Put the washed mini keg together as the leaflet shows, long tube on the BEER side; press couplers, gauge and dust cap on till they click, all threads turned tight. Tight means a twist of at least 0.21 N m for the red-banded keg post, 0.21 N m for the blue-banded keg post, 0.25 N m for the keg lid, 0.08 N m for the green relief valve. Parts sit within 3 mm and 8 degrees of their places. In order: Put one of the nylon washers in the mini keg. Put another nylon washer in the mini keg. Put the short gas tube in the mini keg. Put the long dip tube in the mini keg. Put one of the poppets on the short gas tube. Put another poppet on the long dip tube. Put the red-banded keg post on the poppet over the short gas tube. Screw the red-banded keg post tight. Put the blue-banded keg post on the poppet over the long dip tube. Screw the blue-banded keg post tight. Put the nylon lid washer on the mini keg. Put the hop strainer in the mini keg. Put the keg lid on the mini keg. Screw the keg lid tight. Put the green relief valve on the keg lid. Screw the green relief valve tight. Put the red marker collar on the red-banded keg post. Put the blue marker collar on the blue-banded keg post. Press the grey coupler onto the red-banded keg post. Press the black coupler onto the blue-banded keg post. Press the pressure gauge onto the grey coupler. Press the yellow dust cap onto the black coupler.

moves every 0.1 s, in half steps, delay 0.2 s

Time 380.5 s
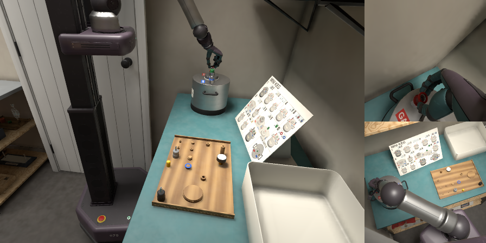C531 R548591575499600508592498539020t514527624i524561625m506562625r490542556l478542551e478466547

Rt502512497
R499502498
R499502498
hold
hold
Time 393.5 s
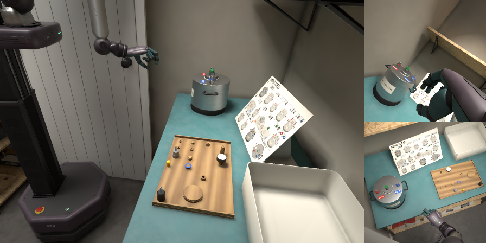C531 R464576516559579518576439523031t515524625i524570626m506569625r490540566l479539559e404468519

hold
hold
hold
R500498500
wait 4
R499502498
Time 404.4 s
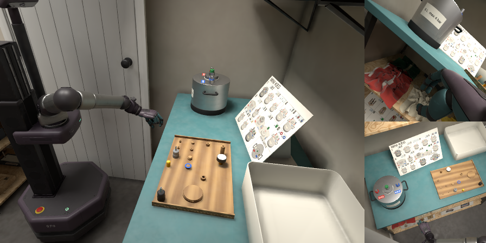C531 R466667527535594503594465504031t515524625i524570626m506569625r490540566l479539559e384595449

R486360489503478483500e440508454
R482370486502480481500e442508459
R480382487500482482500e449508465
R479396488500486482500e455506473
R480412490499488485500e463504478
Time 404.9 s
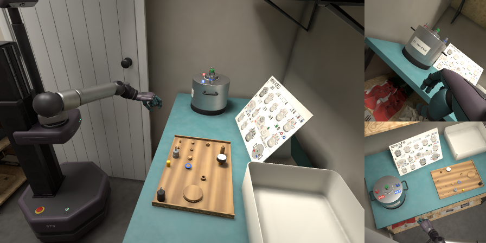C531 R465638526543590512588456516031t515524625i524570626m506569625r490540566l479539559e371596439

R482428491500490487500e469504482
R485446492499494489500e476502487
R490464494e485502492
R493480499500498496500e491500495
Re496500497
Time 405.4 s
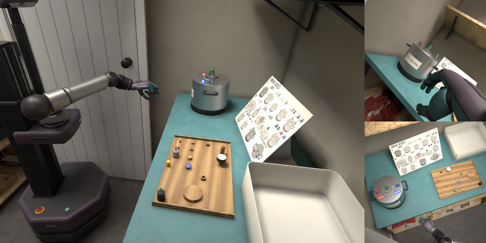C531 R462621524551585515582447523031t515524625i524570626m506569625r490540566l479539559e363597434

hold
hold
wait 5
Rt500499500i499501500
Rt500493501i498509501m499492495
Rt500480502i496522502m499482481
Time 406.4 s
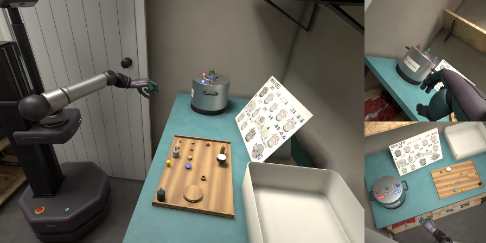C531 R461619524552584516580446524031t515524625i524570626m506569625r490540566l479539559e362597434

Rt500470500i494528500m499475462
Rt501472497i495525496m500483462
Ri495514496m501493471
Rm501499489
Rm501500494
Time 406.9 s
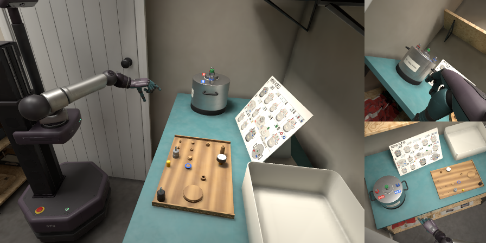C531 R461619524552584516580446524065t515493624i518601625m505543584r490540566l479539559e362597434

hold
Rt500513501i500486501
Rt500516499i500483498m500500499
Rt500515497i500485496
Rt499511491i500485483
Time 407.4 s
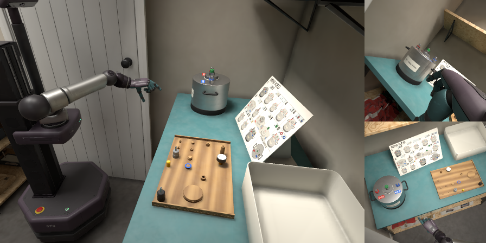C531 R461619524552584516580446524060t516495624i515597625m506543575r490540566l479539559e362597434

Rt500512484i501488485
Rt500511486i501490489
Rt500504497i500501500
Rt500509497i501493497m500500498r500500498l500500499
Rt500503498i500498499m500500499r500500501l500500501
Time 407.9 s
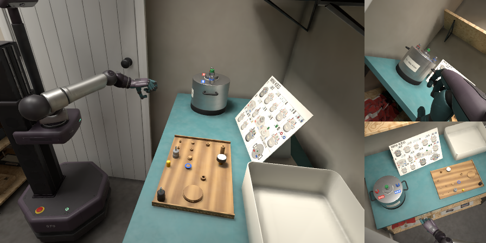C531 R461619524552584516580446524028t516516608i516575608m506543575r490540566l479539559e362597434

Rt500501497r500500501
Rt501500499m500500501r500500501
hold
Rl501500500
hold
hold
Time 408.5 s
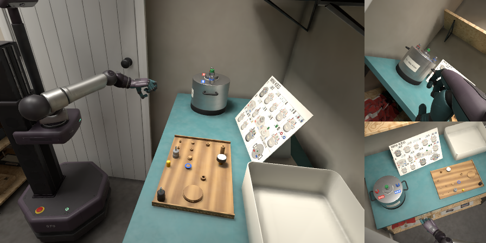C531 R461619524552584516580446524023t517521607i516573607m506543574r490540566l478539560e362597434

R496500502
R496504502
R496510502e500512500
R498520501e500522500
R498528501e500534500
R498538501e500540500
R497546499e500548500
R497556499e500554500
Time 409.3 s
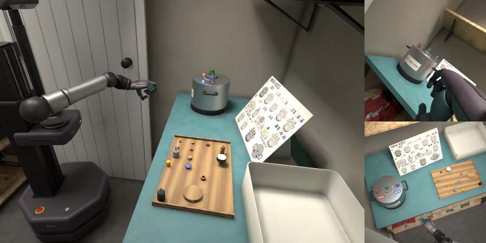C531 R461622524552584516580446524023t517521607i516573607m506543574r490540566l479539560e362600434

R497564499e501560497
R498562501e502558499
R498558501e502556499
R498552501e500552500
R498550501e500552500
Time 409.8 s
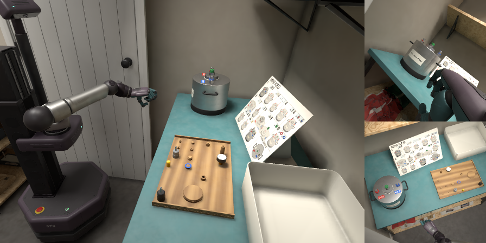C531 R461633524552584516580446524023t517521607i516573607m506543574r490540566l479539560e362610433

R498552501e500554500
R500554500e500556500
R499556498e500558500
R497554499e500556500
R497552499e500554500
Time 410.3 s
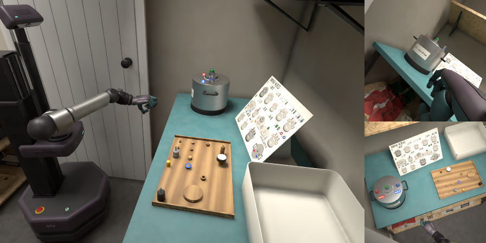C531 R461644524552584516580446524023t517521607i516573607m506543574r490540566l479539560e363621433

R498550501e500552500
R498550501e500552500
R498552501e500552500
R498552501e500552500
R498552501e500552500
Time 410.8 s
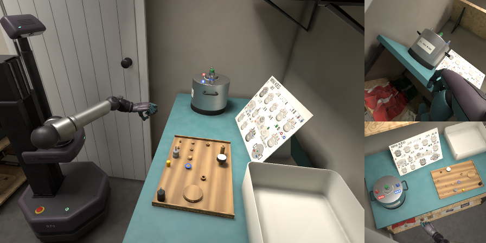C531 R461654524552584516580446524023t517521607i516573607m506543574r490540566l479539560e363632433

R498548501e498552501
R498552501e498556501
R497556499e500558500
R497554499e500556500
R497554499e500556500
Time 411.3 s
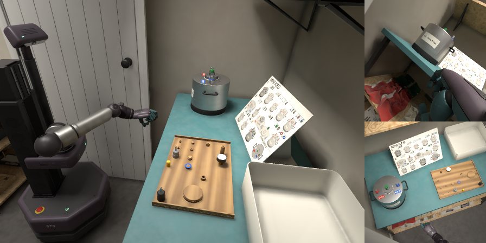C531 R461665524552584516580446524023t517521607i516573607m506543574r490540566l479539560e363642433

R498552501e500554500
R500552500e500554500
R500554500e500554500
R498552501e500554500
R498554501e500554500
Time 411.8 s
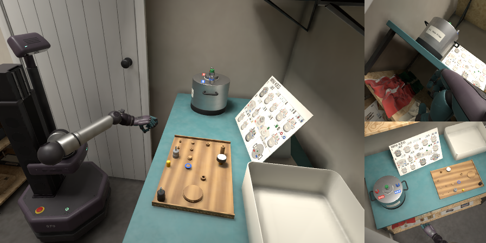C531 R461676524552584516580446524023t517521607i516573607m506543574r490540566l479539560e362653433

R498554501e500554500
R498554501e500554500
R498552501e500554500
R498550501e500554500
R498552501e500556500
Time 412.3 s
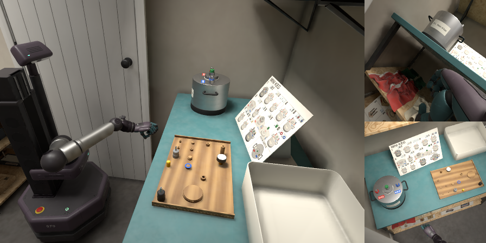C531 R461687524552584516580446524023t517521607i516573607m506543574r490540566l479539560e363664433

R500556500e500558500
R500558500e500558500
R499556498e500558500
R497552499e500556500
R497546499e498552501
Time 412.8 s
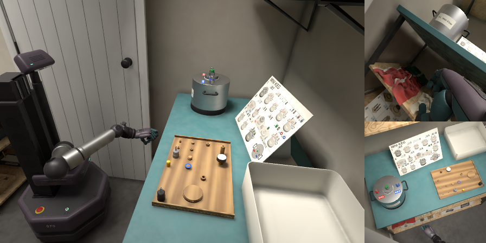C531 R461698524552584516580446524023t517521607i516573607m506543574r490540566l479539560e363675433

R498540501e496548502
R498530501e499536503
R498520501e498524501
Re500512500
hold
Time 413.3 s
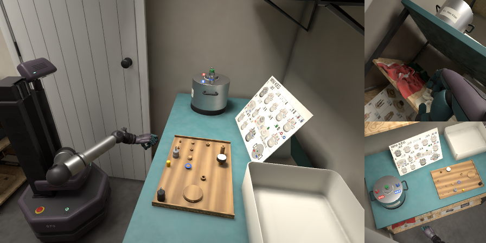C531 R461707524552584516580446524023t517521607i516573607m506543574r490540566l479539560e362685433

hold
hold
B501500500
B507499500
B516496500
B528494500
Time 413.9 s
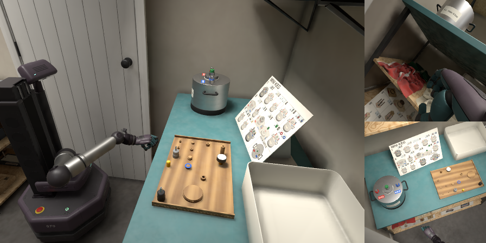C531 R461709524552584516580446524023t517521607i516573607m506543574r490540566l479539560e362687434

B539492500
B548490500
B556488500
B562487500
B566486500
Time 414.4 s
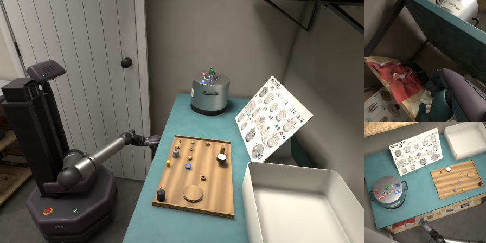C531 R476708522552584516580446524023t517521607i516573607m506543574r490540566l479539560e378687432

B568485500
B569485500
B567486500
B564487500
B558488500
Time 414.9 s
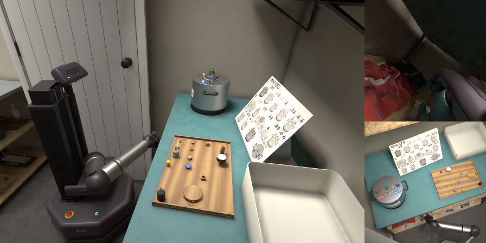C531 R511709517552584516580446524023t517521607i516573607m506543574r490540566l479539560e412687427

B552489501
B543491501
B534493500
B522495500
B511497500
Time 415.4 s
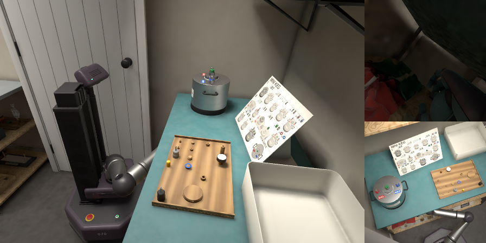C531 R540709514552584516580446524023t517521607i516573607m506543574r490540566l479539560e442687424

hold
hold
hold
hold
hold
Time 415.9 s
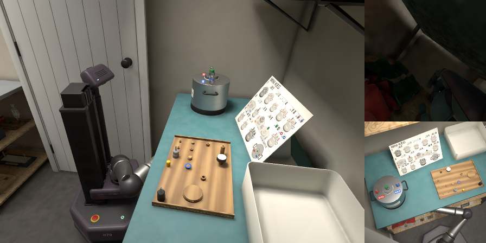C531 R546708513552584516580446524023t517521607i516573607m506543574r490540566l479539560e447687423

R506500522499498503500
R513502545497496504500
R522504572498494505500
R527506587496492506500e576482554
R530506597497492508500e582484562
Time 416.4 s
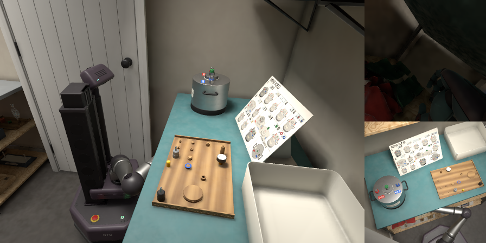C531 R547709517551585516581447526023t517521607i516573607m506543574r490540566l479539560e450686424

R531506600497492508500e583486569
R531506600497492508500e578488573
R531506600497492508500e575490577
R531506600495492509500e572494578
R531506600495492509500
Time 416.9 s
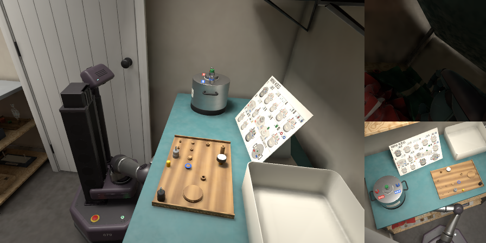C531 R553711536545588517582452531023t517521607i516573607m506543574r490540566l479539560e465682436

R531506600496492506500
R531506600497492508500
R531506600497492508500e560508586
R530506597497492508500e556512586
R527506587496492506500e547516577
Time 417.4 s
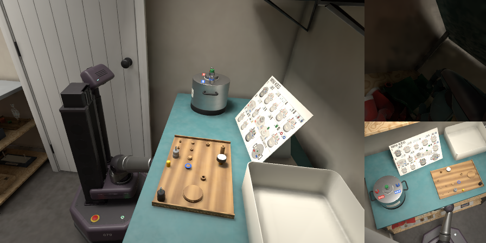C531 R559712556538591517583458537023t517521607i516573607m506543574r490540566l479539560e478681453

R522504572497492504500
R514502547499496503500
R507500523
hold
hold
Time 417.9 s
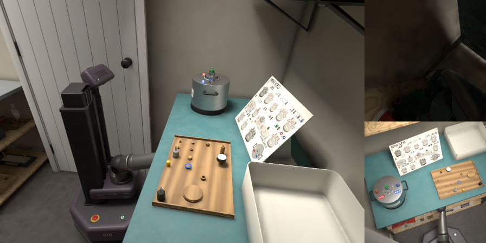C531 R564714571534593517583463542023t517521607i516573607m506543574r490540566l479539560e487683468

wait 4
R499496498
hold
hold
R499498498
hold
hold
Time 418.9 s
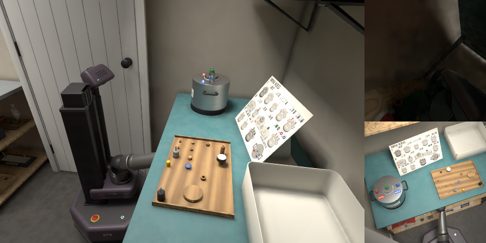C531 R564714571534593517583462541023t517521607i516573607m506543574r490540566l479539560e488683469

R501508506495498504500t499502500i500498500l500500499
R503516514491498509500t500505499i501495499m500500498r500500498l500500498
R505528524485496514500t500502499i500498499m500500499r500500499l500500499
R506536530480496519500t500499500i500501501m500500501r500500501l500500501
R508542534477496520500i500502501m500500501r500500501l500500501
R508544534477496522500i500501501
R509546531476496523500
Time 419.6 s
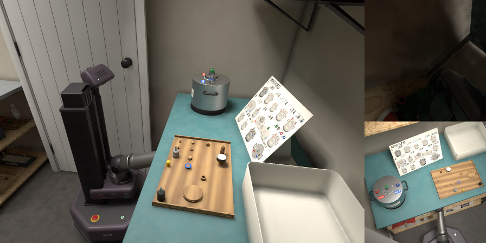C531 R565718574527596511584471545019t517523606i517571607m506543573r490540565l479539559e490684474

R511548526476496523500
R511548523474496524500
R511546519476496523500
R509538513480496519500
R506530508485496514500
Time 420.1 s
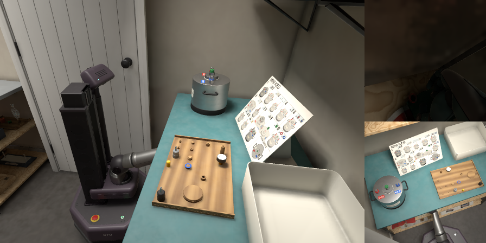C531 R566727580511599495586493550021t516522606i517572608m506543574r490540566l479539560e494688489

R503516505
hold
hold
hold
hold
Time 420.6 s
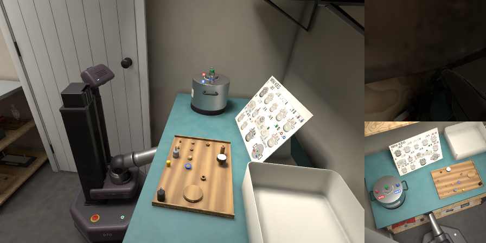C531 R567733581502599485585506553021t516522606i517572608m506543574r490540566l479539560e496691499

R498508496
R497516495
R497522495
R497522495
hold
hold
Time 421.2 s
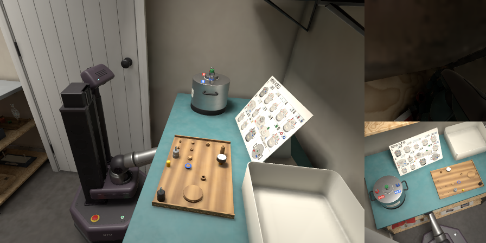C531 R567736581502599485585506553021t516522606i517572608m506543574r490540566l479539560e496692498

hold
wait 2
R497500499
R499502498
R499504498
R499504498
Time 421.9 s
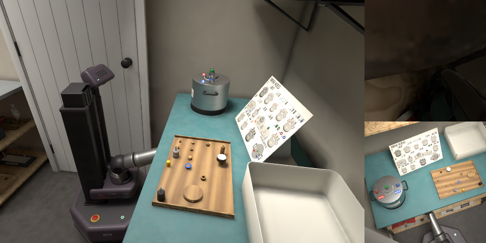C531 R567738581502599485585506553021t516522606i517572608m506543574r490540566l479539560e496693497

R499504498
R499504498
R499504498
hold
hold
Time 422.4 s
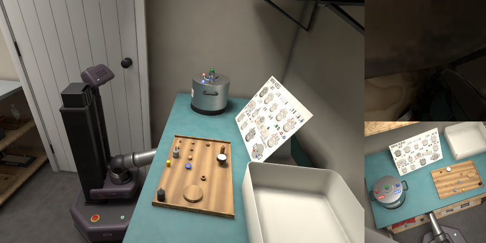C531 R567739580502599485585506553021t516522606i517572608m506543574r490540566l479539560e496693497

R499500498
hold
hold
Rt501505500i501495500
hold
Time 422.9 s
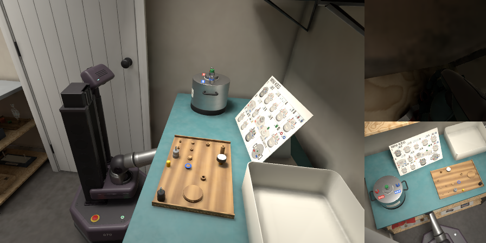C531 R567739580502599485585506553021t516522606i517572608m506543574r490540566l479539560e496693497

Ri500495500
Ri500495500
Rt500502500i500495500
Rt500499500i500499500
Rt500502499i501497499r500500499l500500499
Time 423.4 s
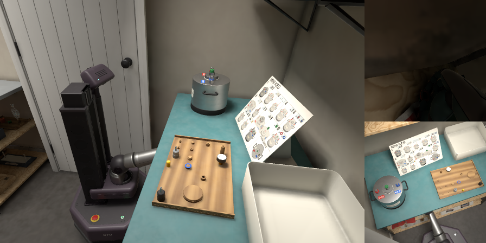C531 R567739580502599485585506553013t517526607i517565608m506543574r490540566l479539560e496693497

Rt500505498i501494497m500500497r500500497l500500498
Rt500507498i501492497l501500497
Rm500500497r500500497
Rt501506498m500500497r500500497l501501497
Rm500500497r500500497
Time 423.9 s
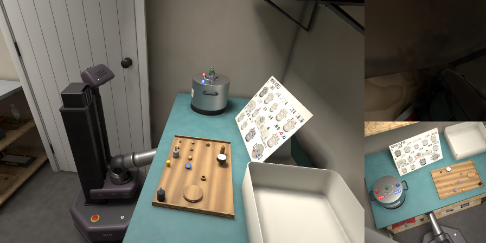C531 R567739580502599485585506553011t517527607i518563607m506543571r490540563l479539557e496693497

Rt501507497i501493498m500500497r500500497l500500498
Rm500500497r500500497l500500498
hold
Rm500500497r500501498l500501498
hold
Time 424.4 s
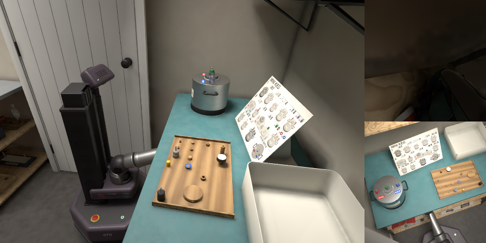C531 R567739580502599485585506553010t517528607i518563607m506543567r490540559l479540554e496693497

Rm500500498r500501499
Rt500504498i501496499m500500501r500500501l500500501
Rt500499499i500502500m500500506r500500502l500500503
Rt499495500i499507500m500501508r500499506l500499503
Rt500494501i499508500m500500506l501498504
Rt500494501m500500505l501498503
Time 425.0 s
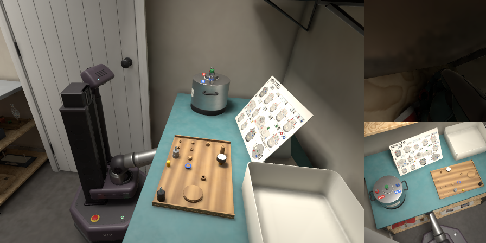C531 R567739580502599485585506553011t517528607i518564608m506543566r490541559l478540553e496693497

Rt500497499r500500502l501499503
Rt500498499r500500502l500500502
Rt500499499
Ri500499500
Rl500501501
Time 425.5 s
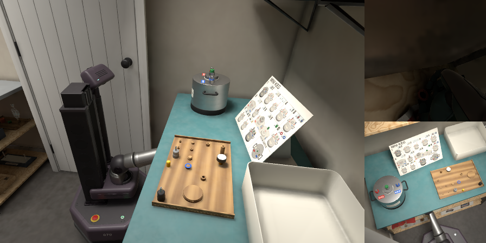C531 R567739580502599485585506553021t517522606i517572608m506543574r490540565l479538558e496693497

hold
Rt500501500
hold
hold
hold
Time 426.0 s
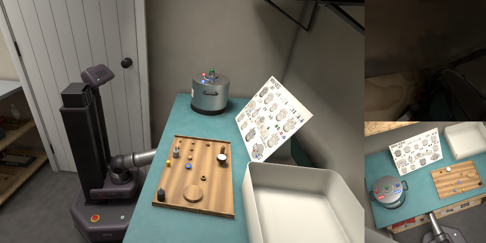C531 R567739580502599485585506553021t517521606i517571608m506543574r490540566l479539560e496693497

hold
R499496503498502505500
R496496506494502510500
R495496509491502513500
R495498507491502513500
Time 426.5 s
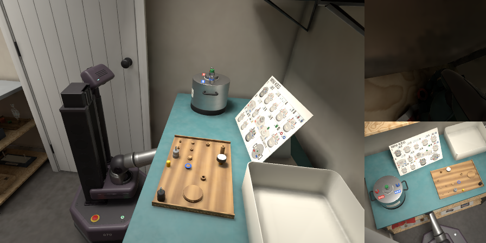C531 R567739580502599485585507552020t517522606i517571608m506543574r490540566l479539560e496693497

R497498504494502510500
hold
hold
hold
hold
